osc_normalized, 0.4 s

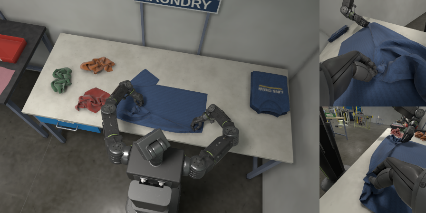R 437 -220 831, -55 0 -84, 0 100 -1, 0, tips 13 40 101, 13 53 105, 3 50 105, -10 46 103, -23 47 92. L 556 226 827, -20 1 -98, 0 100 1, 0, tips 15 -40 102, 19 -51 106, 4 -50 106, -11 -43 103, -24 -44 92. Base. Camera -251 -48 2467, 45 6 -89, 18 -98 2

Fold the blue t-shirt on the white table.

[0.021, -0.001, -0.009, 0.000, 0.000, 0.000, 1.00, 0.000, 0.000, 0.000, 0.000, 0.000, 0.000, 0.000, 0.000, 0.000, 0.000, 0.000, 0.000, 0.000, 0.000, 0.000, 0.126, -0.094, -0.011, -0.003, -0.171, 0.006, 1.00, 0.000, 0.000, 0.000, 0.000, 0.000, 0.000, 0.000, 0.000, 0.000, 0.000, 0.000, 0.000, 0.000, 0.000, 0.000, 0.000, 0.000, 0.000]
